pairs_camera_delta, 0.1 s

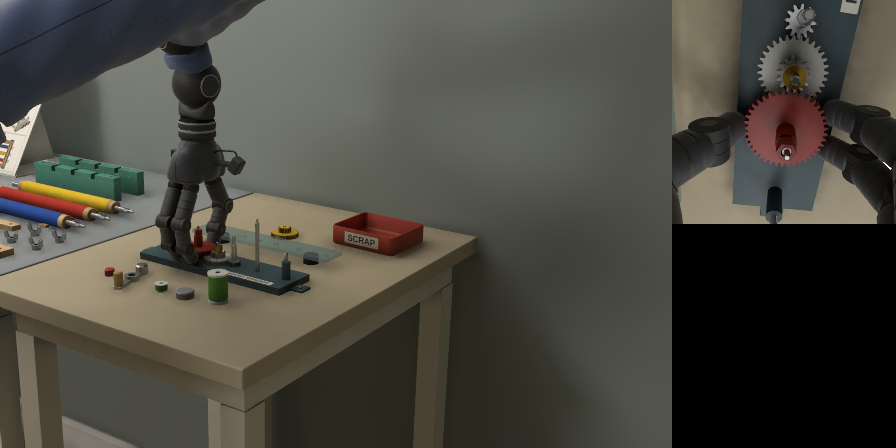R -226 33 1516, -3 96 28, -49 23 -84, 55, tips 0 -39 176, 15 38 178, -15 38 178. Base. Camera 506, 2 -96 -29

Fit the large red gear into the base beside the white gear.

position x=+0 y=+2 z=+1 rotation rx=+0.1 ry=+0.0 rz=+0.0 grip=-15 thumb thumb_x=+0 thumb_y=+5 thumb_z=-1 index index_x=+0 index_y=-4 index_z=-1 middle middle_x=+0 middle_y=-3 middle_z=+0 | base forward=+0 left=+0 turn_left=+0.0
